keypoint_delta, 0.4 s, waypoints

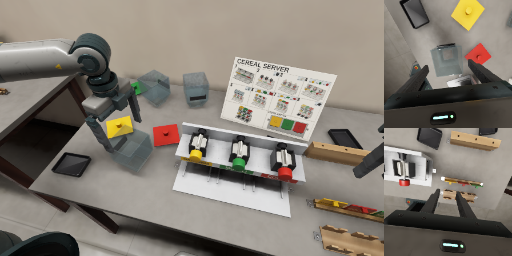R 429 399 209, 0 100 0, 97 0 -23, 52. L -217 454 384, 0 100 -1, 43 1 90, 128. Base. Camera 636, 0 75 66, 100 0 0

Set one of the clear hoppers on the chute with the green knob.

R500500500500500500500500500 L498557500501500501501502501 B500500500
